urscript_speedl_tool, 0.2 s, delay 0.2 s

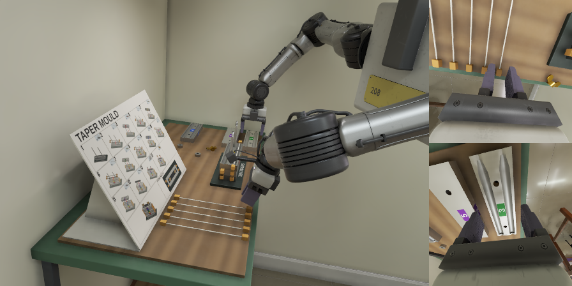R 198 478 1327, 0 100 0, 99 0 -16, 72. L 136 487 804, -34 94 5, 17 0 99, 23. Base. Camera 542, 3 38 92, 100 -8 0

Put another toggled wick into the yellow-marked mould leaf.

speedl(in_tool([0.000, 0.000, 0.000, 0.00, 0.00, 0.00]), a=5) # right
rq_move(60) # right
speedl(in_tool([-0.012, 0.001, 0.023, 0.00, 0.00, 0.01]), a=5) # left
rq_move(236) # left
set_base([0.000, 0.000, 0.00])
